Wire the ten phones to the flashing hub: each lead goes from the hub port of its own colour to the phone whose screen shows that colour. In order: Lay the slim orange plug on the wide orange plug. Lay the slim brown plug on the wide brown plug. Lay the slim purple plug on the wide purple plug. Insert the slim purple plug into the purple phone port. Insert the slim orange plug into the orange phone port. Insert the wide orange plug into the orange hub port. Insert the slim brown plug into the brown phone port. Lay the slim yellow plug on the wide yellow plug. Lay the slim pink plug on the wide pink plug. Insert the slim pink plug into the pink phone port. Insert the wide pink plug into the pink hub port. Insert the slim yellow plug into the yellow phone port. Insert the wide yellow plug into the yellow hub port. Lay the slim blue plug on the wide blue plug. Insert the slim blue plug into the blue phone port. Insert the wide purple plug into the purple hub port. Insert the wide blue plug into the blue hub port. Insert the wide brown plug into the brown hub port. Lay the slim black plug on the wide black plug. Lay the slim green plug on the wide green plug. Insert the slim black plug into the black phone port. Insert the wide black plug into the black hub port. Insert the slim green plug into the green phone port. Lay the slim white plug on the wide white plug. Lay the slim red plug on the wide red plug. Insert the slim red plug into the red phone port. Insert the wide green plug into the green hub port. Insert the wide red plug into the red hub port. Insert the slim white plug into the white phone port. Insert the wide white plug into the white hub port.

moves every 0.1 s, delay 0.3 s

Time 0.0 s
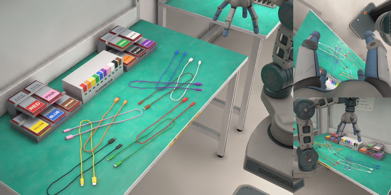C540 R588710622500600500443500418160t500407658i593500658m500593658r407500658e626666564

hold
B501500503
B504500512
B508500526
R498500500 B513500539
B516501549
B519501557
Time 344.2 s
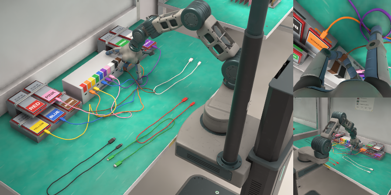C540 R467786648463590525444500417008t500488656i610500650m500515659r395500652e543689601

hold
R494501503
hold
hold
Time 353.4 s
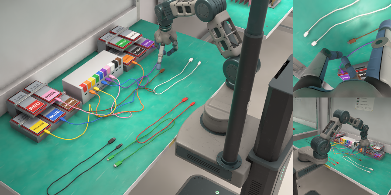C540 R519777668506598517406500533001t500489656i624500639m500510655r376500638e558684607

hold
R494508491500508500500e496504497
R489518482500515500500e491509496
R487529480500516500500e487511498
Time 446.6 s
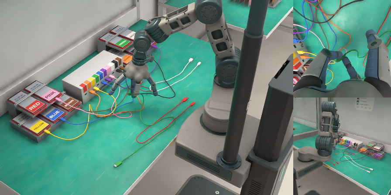C540 R481774585484599496517499402005t500489656i598500656m500513657r402500656e553671583

R508500559501515500500
R508500559501515500500
R508498559501516501500
R508498559501516501500
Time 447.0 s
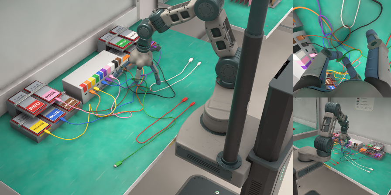C540 R485774611483599500493499400005t500489656i598500656m500513657r402500656e553673591

R508498559501516501500e497513524
R507499559501516500500e495516525
R507499558501515500500
R500501553501513501500
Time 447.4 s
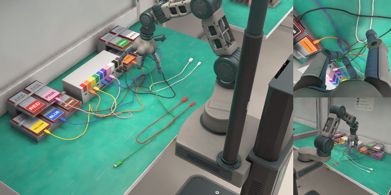C540 R488774637483599504471499404005t500489656i598500656m500513657r402500656e552676600

R494502546501510501500
R486504533501506500500
R481506521
R484505511
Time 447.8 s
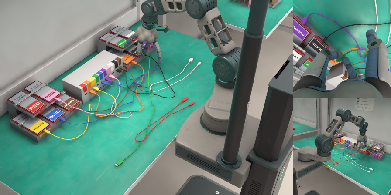C540 R490774662485598508450500413005t500489656i598500656m500513657r402500656e548683612

R491503507
R496501503
hold
R499500500
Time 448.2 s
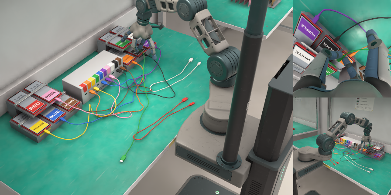C540 R484776675485598510444500417005t500489656i598500656m500513657r402500656e540690618

hold
hold
hold
R491500506498500502500t500529480m500458464
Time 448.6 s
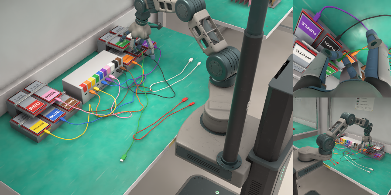C540 R482776676485598510444500417005t500489656i598500656m500513657r402500656e539690619

R484501513497501503500t500530478m500456461
R486502512497501502500m500456460
R491500507
R494499504
R495500503
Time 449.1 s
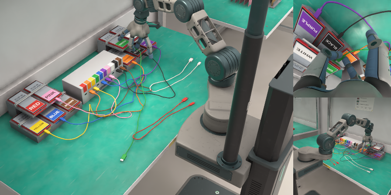C540 R479776678483598508443497418005t500489656i598500656m500513657r402500656e537693622

hold
hold
hold
R496499503
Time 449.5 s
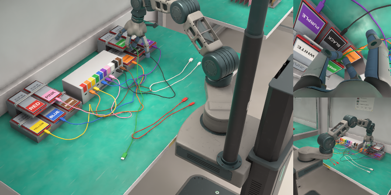C540 R476777680483598506443495418004t500489656i598500656m500513657r402500656e534696624

R495498504
hold
hold
hold
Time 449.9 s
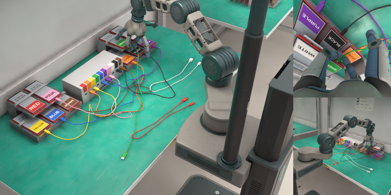C540 R476776681483598506443495418004t500489656i598500656m500513657r402500656e534696624

R493498504
R491498506
hold
R494498504
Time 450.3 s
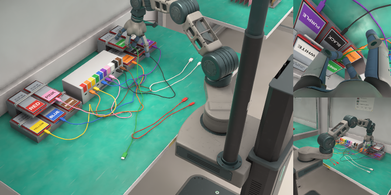C540 R476776681483598506443495418004t500489656i598500656m500513657r402500656e534696625

hold
hold
R495498503t500516490m500474483
R496498502t500501500m500501500
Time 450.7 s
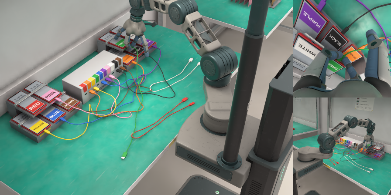C540 R475776681483598506443495418004t500489656i598500656m500513657r402500656e533697625

R497498501t500498500m500502500
R498499500t500497500m500503500
R501500499
R503499498
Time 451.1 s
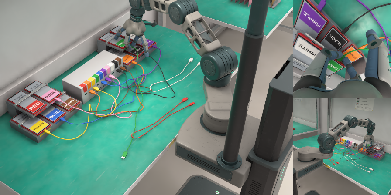C540 R475776681483598506443495418005t500489656i598500656m500513657r402500656e533697625

R508499495
R513497491t500495500i505500498m500505500r495500498
R518491487t500493501i514500492r485500491
R521485484i515500491m500505500r481500488
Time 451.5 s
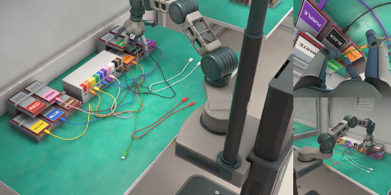C540 R475776681482598507443496418012t500485657i598500656m500517658r402500656e534696624

R518483487i514500491r483500488
R512486491t500498500i512500491m500501500r488500490
R506492496i510500492r492500493
Ri508500494
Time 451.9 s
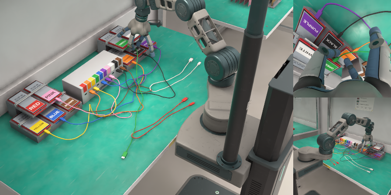C540 R482772676482598507443496418023t500479657i608500650m500521658r390500649e541689620

Ri505500496r497500498
hold
Rm500501500
Rt500490503i496500503m500510503r504500503
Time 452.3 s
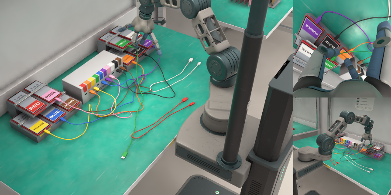C540 R485768674482598507443496418026t500477657i622500640m500522658r378500639e544686618

Rt500467507i486500510m500533506r513500510
Rt500448504i477500515m500556503r523500515
Rt500446497i475500515m500559497r525500515
Rt500462493i482500510m500541493r519500510
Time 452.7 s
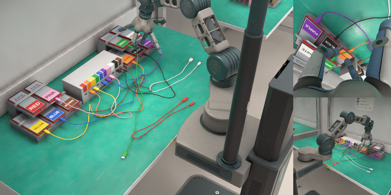C540 R485768674482598507443495418030t500475658i623500639m500525658r377500639e544686618

Rm500521494r510500505
Rt500493498
hold
R500500500500501500500t500505500i493500501m500494500r507500501
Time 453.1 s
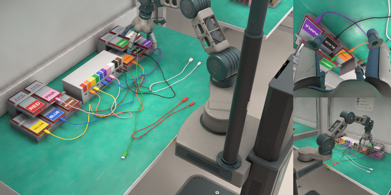C540 R485768674482598507443495418152t500414660i598500655m500585660r402500655e544686618

R503500500500507500500t500512500i487500500m500488500r512500500
R506500499500514499500t500511500i488500500m500488500r512500500e504498494
R510499498499522499500t500511499i489500499m500489499r510500499
R514499498499529499500t500511500i489500500m500489500r511500500
